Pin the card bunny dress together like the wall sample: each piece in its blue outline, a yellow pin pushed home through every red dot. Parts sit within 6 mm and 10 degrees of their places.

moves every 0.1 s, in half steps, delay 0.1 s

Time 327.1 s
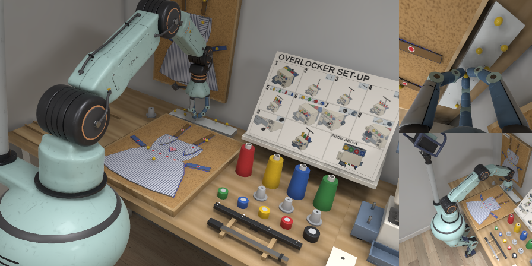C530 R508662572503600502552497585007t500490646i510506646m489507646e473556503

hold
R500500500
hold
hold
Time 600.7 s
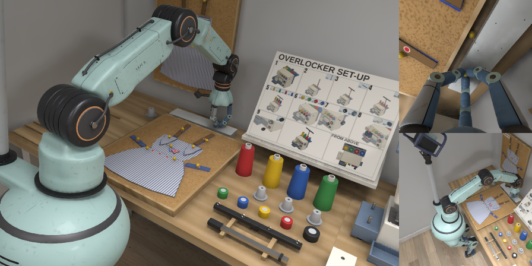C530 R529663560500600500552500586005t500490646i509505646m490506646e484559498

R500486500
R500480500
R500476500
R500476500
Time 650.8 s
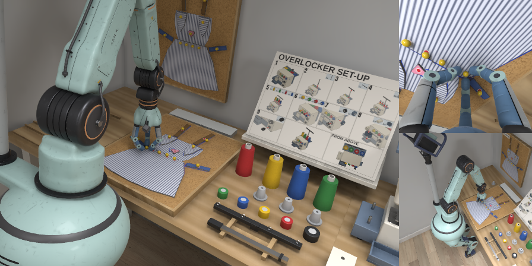C530 R466664509500600500412500547018t500483647i515508647m485509647e456520477

hold
hold
hold
hold
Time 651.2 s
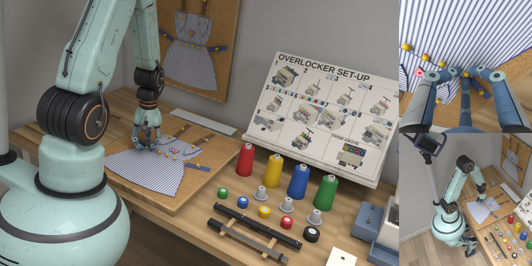C530 R467664508500600500413500549018t500483647i515508647m485509647e456520477

R500502500
R500504500500502500500
R500500500500500500500
hold
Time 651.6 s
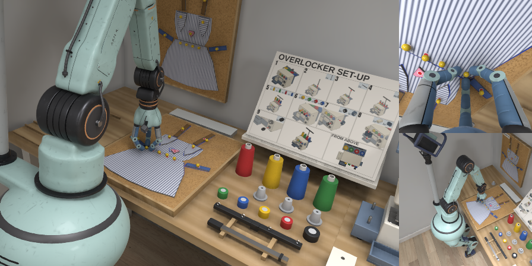C530 R467664508500600500413500549018t500483647i515508647m485509647e456520477

hold
hold
hold
hold
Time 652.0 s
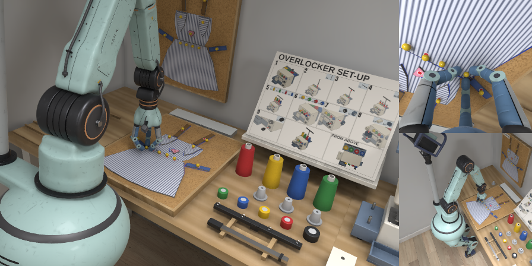C530 R467664508500600500413500549018t500483647i515508647m485509647e456520477

R499502502498502499500
Rt500505500i495498500m504497500
hold
Rt500506500i495498500m504497500
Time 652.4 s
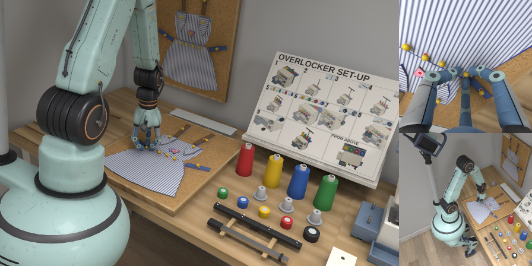C530 R466664509500600499413501549013t500486647i512507647m487508647e456520477

Rt500505500i495497500m505497500
Rt500505500i495497500
Rt500502499i498498499m502499499
Rt500505497i494496496m506497496
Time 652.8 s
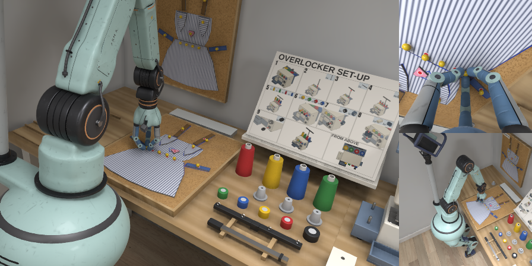C530 R466663509500600499413500549007t500489648i510506648m489506648e456520477

Rt500508495i490494493m510494493
hold
R500502500t500507496m509495495
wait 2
R500498500
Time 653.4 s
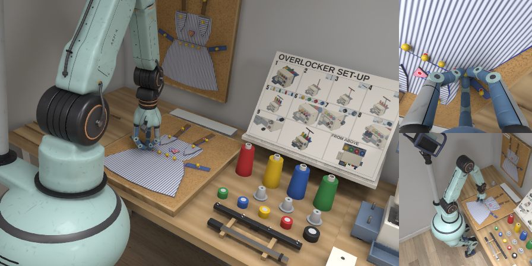C530 R466664509500600499413501549005t500490646i509505646m490506646e456520478

R500492500
R500480500
R500468500
R500464500
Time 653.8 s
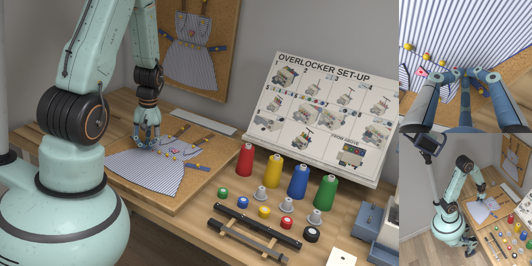C530 R466661509500600499413501549005t500490646i509505646m490506646e455518474

R500470500
R500482500
hold
hold
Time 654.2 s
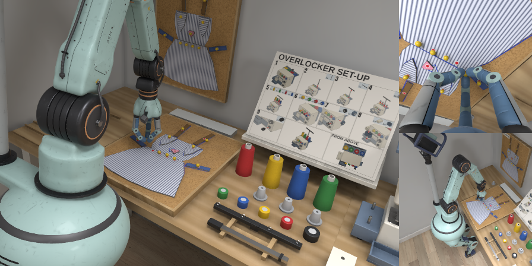C530 R466655508500600500413501549005t500490646i509505646m490506646e453516470

hold
R510496510504494495500
R523492520507488488500
R535488530509482482500
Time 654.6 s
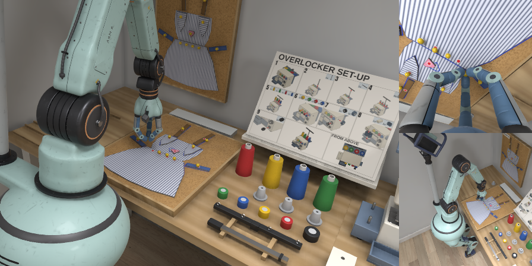C530 R469655511504600502411503546005t500490646i509505646m490506646e453515470

R543484536510478477500
R548482539510476477500
R548484539510476475500
R549488538508478473500
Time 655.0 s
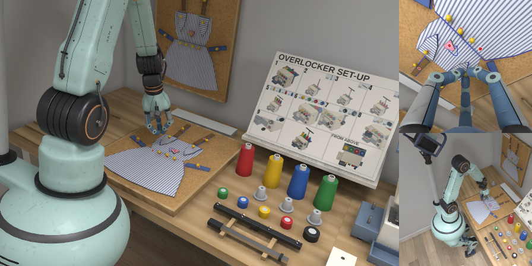C530 R479651519520597511406516530005t500490646i509505646m490506646e453515470

R549488538508478473500
R549490538508478470500
R546494538506478469500
R545496540506478469500
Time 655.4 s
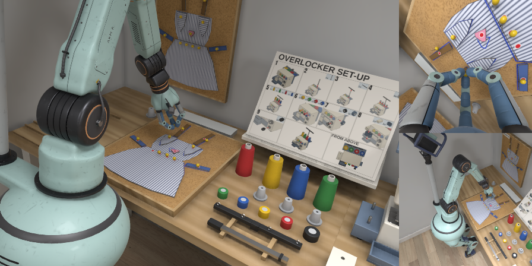C530 R490649528537591521407534516005t500490646i509505646m490506646e453517473

R546498538505478471500
R546500538503480470500i490496495
R546504538503480467500
R545506537503482467500
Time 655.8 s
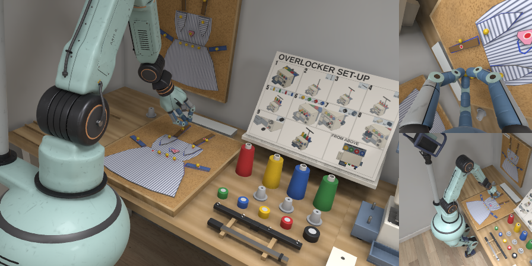C530 R500649536552580530416554503005t500490646i509505646m490506646e456522479

R545508537503482467500
R543510536502482468500
R543514536500484467500
R545518537500486464500
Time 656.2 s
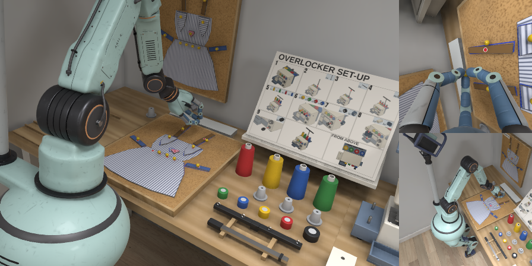C530 R510651545565566538431572494005t500490646i509505646m490506646e459530488

R543520536500486464500
R544522534498488466500
R543522533498488466500
R543524533500490464500
